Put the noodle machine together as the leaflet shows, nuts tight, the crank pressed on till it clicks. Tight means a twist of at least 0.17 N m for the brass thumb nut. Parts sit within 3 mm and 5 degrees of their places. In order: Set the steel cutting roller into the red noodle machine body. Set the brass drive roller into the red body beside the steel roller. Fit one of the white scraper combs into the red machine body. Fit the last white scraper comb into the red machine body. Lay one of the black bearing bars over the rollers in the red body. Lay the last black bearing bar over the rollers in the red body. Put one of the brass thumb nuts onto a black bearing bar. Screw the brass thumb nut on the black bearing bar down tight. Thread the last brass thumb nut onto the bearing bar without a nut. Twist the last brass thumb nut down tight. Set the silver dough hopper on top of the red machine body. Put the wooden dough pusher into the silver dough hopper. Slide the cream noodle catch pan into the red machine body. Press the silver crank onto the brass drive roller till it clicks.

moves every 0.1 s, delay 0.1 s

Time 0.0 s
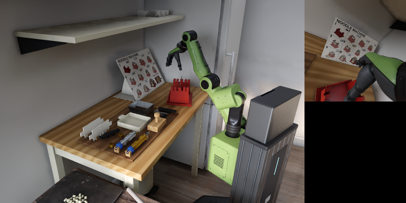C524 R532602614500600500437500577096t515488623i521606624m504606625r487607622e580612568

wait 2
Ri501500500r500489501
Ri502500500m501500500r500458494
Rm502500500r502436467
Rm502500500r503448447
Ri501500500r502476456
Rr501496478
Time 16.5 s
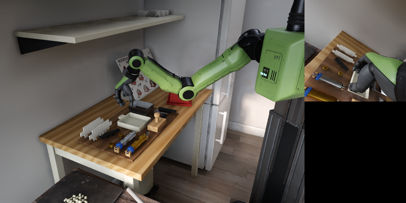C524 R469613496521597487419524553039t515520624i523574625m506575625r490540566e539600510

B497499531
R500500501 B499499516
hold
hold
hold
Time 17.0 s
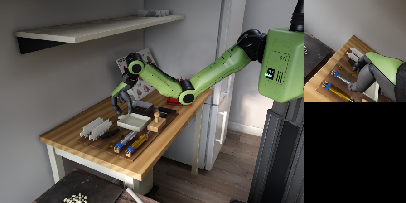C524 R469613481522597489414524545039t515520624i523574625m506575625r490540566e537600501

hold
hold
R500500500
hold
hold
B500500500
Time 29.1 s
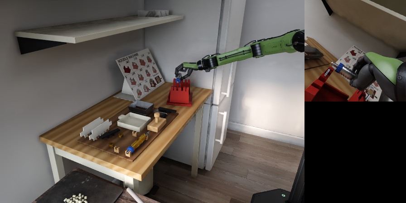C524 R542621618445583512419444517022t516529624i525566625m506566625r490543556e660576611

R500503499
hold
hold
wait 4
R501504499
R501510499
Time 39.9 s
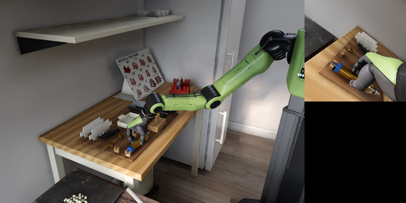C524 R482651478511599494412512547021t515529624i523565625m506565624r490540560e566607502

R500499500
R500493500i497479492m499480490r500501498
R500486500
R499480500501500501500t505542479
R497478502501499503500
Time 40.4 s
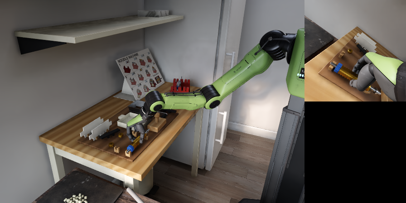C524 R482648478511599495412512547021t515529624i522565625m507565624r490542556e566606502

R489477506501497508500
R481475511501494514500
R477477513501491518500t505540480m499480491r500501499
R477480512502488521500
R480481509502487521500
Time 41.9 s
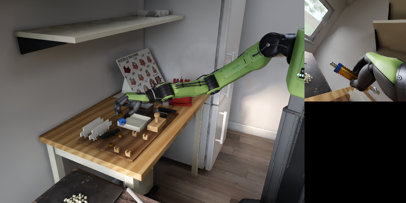C524 R467615477436572474430431482022t515529624i523565625m507565625r490543555e575603536

R520487485500482511500
R518490488500486508500i499483494
R514493492500490505500
R508496495500495503500
Rt504536484i498484494
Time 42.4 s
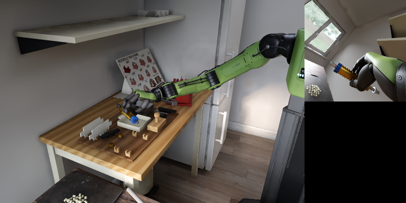C524 R475610471434563458447422467022t515528624i524565625m507565625r490543555e577600544

hold
Rt504535485i497485495m498483493
hold
hold
hold
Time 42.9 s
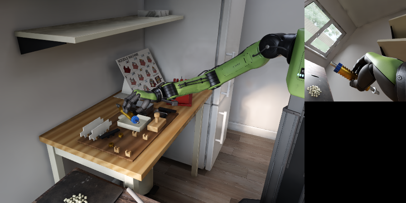C524 R475610470434562457448422466022t515528624i524565625m507565625r490543555e578600544

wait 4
R501498500
hold
hold
hold
B498500496
B492500484
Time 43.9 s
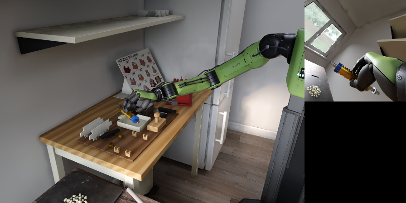C524 R475610470434562457448422466022t515528624i523565625m507565625r490543555e577599544

B483500467
R502497503 B475501450
B469502439
R502497503 B466502433
B465502434
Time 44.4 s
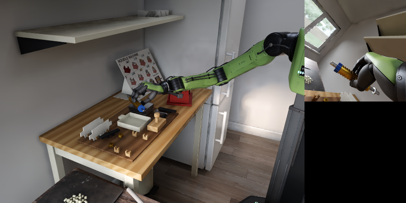C524 R482610496430562465445422472022t515528624i523565625m507565625r490543555e596599561

R501499498500500500500 B467502437
B472501446
B479501460
B488500476
R498500497 B496500489
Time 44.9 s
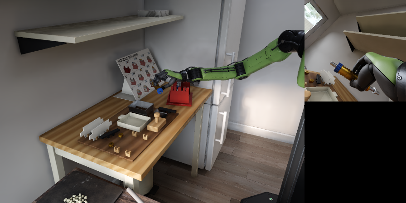C524 R508609550424562482440422486022t515528624i523565625m507565625r490543555e629599583

R498500496 B500500487
R498500498 B499500472
B498500454
R503498503 B497500441
R502498502 B497500433
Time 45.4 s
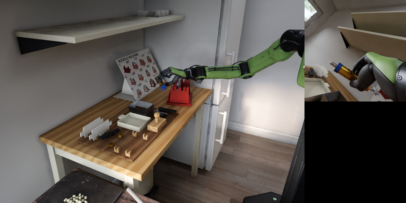C524 R515610565423562489438422491022t515528624i523565625m507565625r490543555e639599588

B497500430
R500499499 B497500433
B497500439
B498500449
B498500463
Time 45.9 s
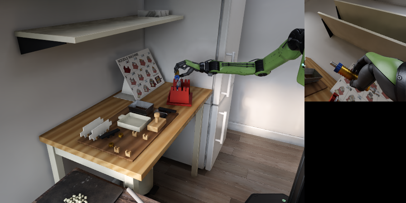C524 R541610606422562508438422506022t515528624i523565625m507565625r490543555e666599598

R499499498 B499500480
hold
R499499497
R499499498
hold
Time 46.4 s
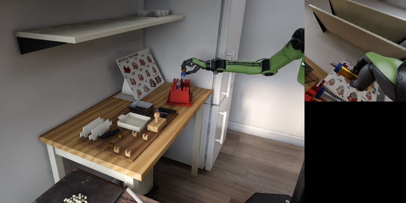C524 R550610617423562514439422511022t515528624i523565625m507565625r490543555e675599600

hold
hold
Rt505534485i499485495m498483492
hold
hold
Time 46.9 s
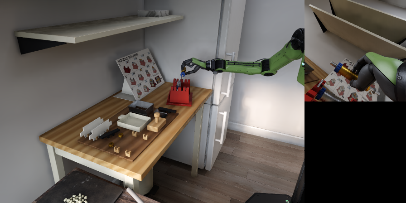C524 R550610616423562514439422511022t516528624i524565625m506565625r490543555e674599600

R501509500t504536484
R502520501499500499500t504537483
R502528501
R501528500
R500522499
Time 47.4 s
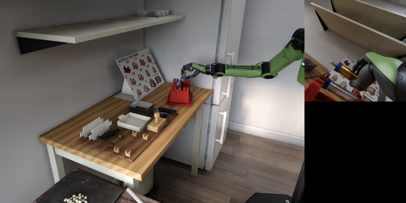C524 R550619617424563513438422512022t516528624i525565625m505564625r490543555e674603597

R500513499
R501505500
hold
hold
R500499499
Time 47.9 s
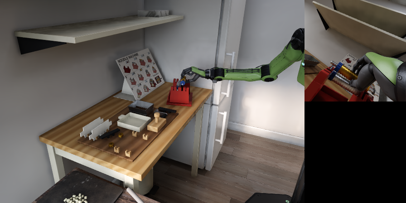C524 R550624617423563513438422512022t516528624i525565625m505564625r490543555e673606594

Rt503537483
hold
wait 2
R500503500502500500500
R500508500503499500500
R500511499503499501500
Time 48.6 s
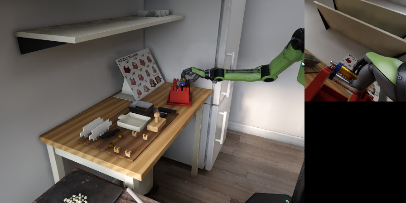C524 R550625617423563514438422510021t516528624i525565625m505564625r490543555e673606593

R500512499t502536484i497484495
R501512500
R501511500
R500509500
R500507499
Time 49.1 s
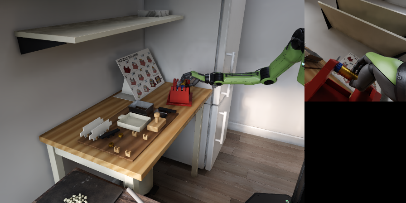C524 R550632617423562515439421508022t515528624i524565625m505565625r490543555e672609590

Rt502535484m501485493
R500500499
hold
R500500500500500500500
hold
hold
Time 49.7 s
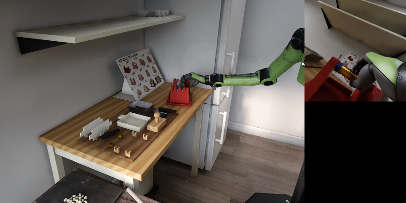C524 R550634617423562515439421509022t516528624i524565625m506565625r490543555e671610589

Rt501534485i498485494
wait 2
Rt500518494i499492498m500492497
Rt501500500i500500501m500499500
Rt500498500i500501500m500501500
Rt500498500i500502500m500503500
Rt499497500i500504500m500504500
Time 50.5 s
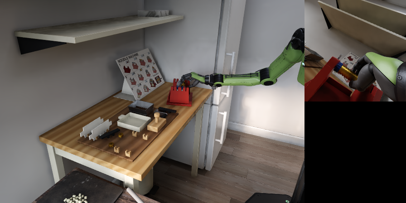C524 R550633617423562515439421509026t516526624i524567625m506566625r490543555e671610589

Rt499492500i500508500m500508500r500499503
Rm500506500r500498506
Rt499496500i500504500r500498508
Rr500498506
Rr500499505
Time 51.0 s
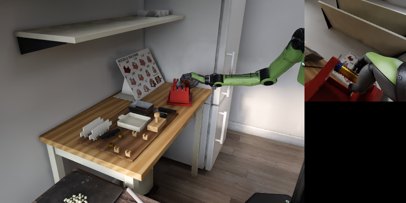C524 R550634617423562515439421508041t515518624i524574625m506574625r490541562e671610589

R504497500500499499500
R509490499500498498500
R511486497499498497500
R510487494498500495500
R507489493497503493500
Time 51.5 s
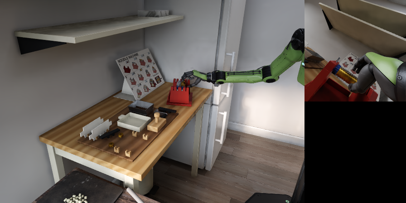C524 R554630616425564513436424508040t515519624i524574625m506574625r490540566e675607593

R505489493497507491500
R505488495497511490500t500508500i500495500m500492500
R506487500497513490500t500511500m500490500
R508486507497516490500t500506500i500495500m500495500
R510485513498518490500t500503500i500495500m500496500
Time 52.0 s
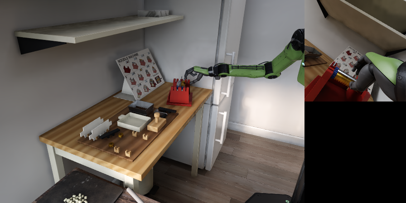C524 R558624615439577521427436524027t515526624i524570625m506566625r490540566e679603597

R511484521499520490500t500502500i500495500
R512483528499523490500t501510498i499495499m500494499r500500499
R514482535499526489500t500502500i500498500m500499500r500500501
R516481541498528489500t501511497i499494498m500495498r500500499
R519480545496529489500t500496501i500500501m500502500r500500501
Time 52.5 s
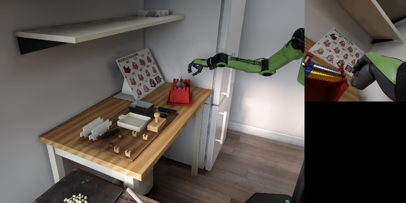C524 R565615630467586538433450555016t515532623i524564625m506562625r490540566e672599600

R521481547494530489500m500502501
R522483544490530488500i500503501
R523486539487528488500
R521492531484525489500
R518500522482521490500
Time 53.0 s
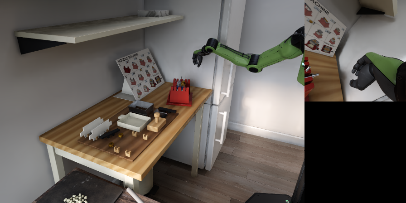C524 R577607651506596529464475590020t515529624i523564625m506564626r490540566e654593600

R513508512484515492500
R508514505489508494500
R505513501494504497500
hold
hold
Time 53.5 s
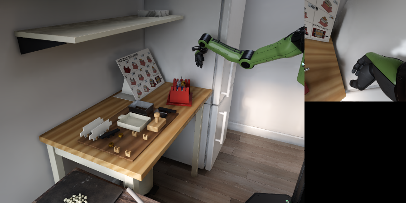C524 R582612655520598505481499598020t515529624i523564625m506564626r490540566e642587598

R500500500
hold
B503500503
B512500511
B526501522
R496502499 B539501534
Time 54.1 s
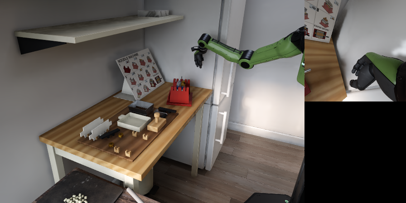C524 R579612654519598506480498598020t515529624i523564625m506564626r490540566e638587598

R494503498 B550502542
B558503549
B562503553
R500499498 B563503553
B561503551
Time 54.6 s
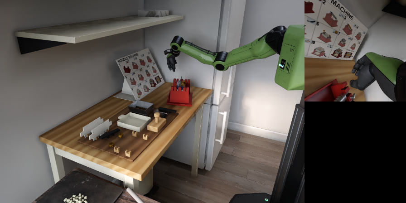C524 R526612633518598509464498593020t515529624i523564625m506564626r490540566e595587587

B556503548
B547502541
R502498500 B537501531
B524501519
R503498502 B511501510
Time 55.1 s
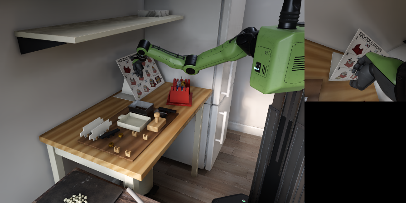C524 R476613604517598512450498586020t515529624i523564625m506564626r490540566e553587570

R503498502 B502500508
R503498502 B499500518
B500501534
R498500497 B501501549
R497501496 B502501560
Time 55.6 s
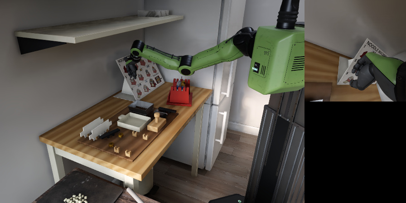C524 R468612594516598513444498583020t515529624i523564625m506564626r490540566e545587564

B502501568
R501499499 B502501572
B502501574
B502501573
B502501569
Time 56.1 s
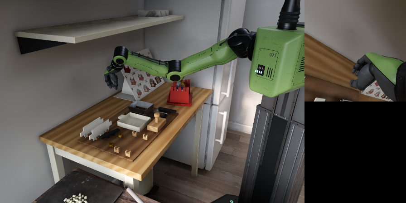C524 R444612547512598516425498566020t515529624i523564625m506564626r490540566e526587538

B501501562
B501501552
R501499501 B501501540
R500500501 B500501526
R499500501 B500501511
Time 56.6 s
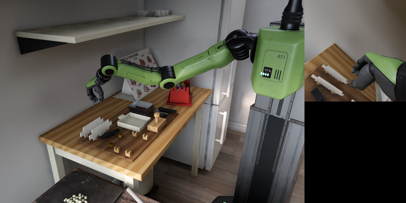C524 R434612505508598519413498549020t515529624i523564625m506564626r490540566e516587514

R500500503
R500499502
hold
hold
hold
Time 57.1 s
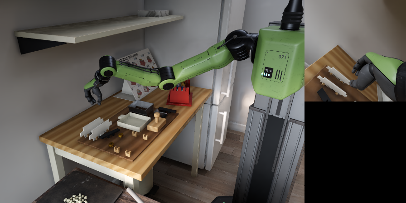C524 R434612502508598519412498547020t515529624i523564625m506564626r490540566e516587512

hold
B500500500
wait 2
R501511499
R503523499
R504534499501500501500
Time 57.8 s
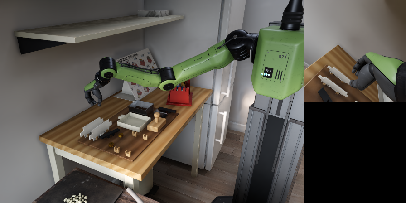C524 R434615501508598519412498547020t515529624i523564625m506564626r490540566e516588512

R504540500500500501500
R504542500
R503540500499500500500
R502533500
R501525500499500500500
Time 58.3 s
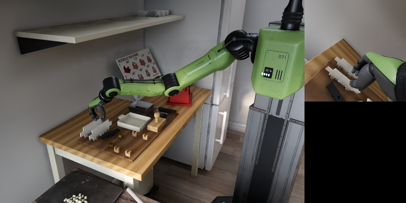C524 R436636501508598518412498547020t515529624i523564625m506564626r490540566e521595513

R500519500499500500500
R500513499
R500506499
R500502500500500500500
hold
